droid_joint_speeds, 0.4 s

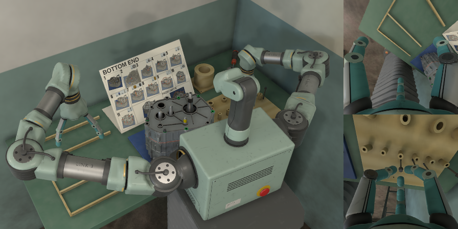R joints 92 57 -108 92 -115 88 -71, 504 -384 94, 0 0 -100, -19 -98 0, 20, tips 0 -18 146, 16 9 146, -16 9 146. L joints 117 67 -97 111 -120 128 -11, 409 368 312, 0 0 -100, 98 -19 0, 142, tips 0 82 146, 71 -41 147, -71 -41 147. Torso joints 353. Base. Camera -555 472 1295, 64 -30 -70, -42 -91 0

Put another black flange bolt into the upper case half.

[-0.11, -0.02, 0.01, -0.04, -0.01, -0.10, 0.04, 0.90, 0.000, 0.009, 0.000, -0.007, -0.006, 0.000, 0.007, -0.004, 0.000, 0.00, 0.00, 0.00, 0.00, 0.00, 0.00, 0.00, 0.00, 0.000, 0.000, 0.000, 0.000, 0.000, 0.000, 0.000, 0.000, 0.000, 0.000, 0.000, 0.000, 0.000]
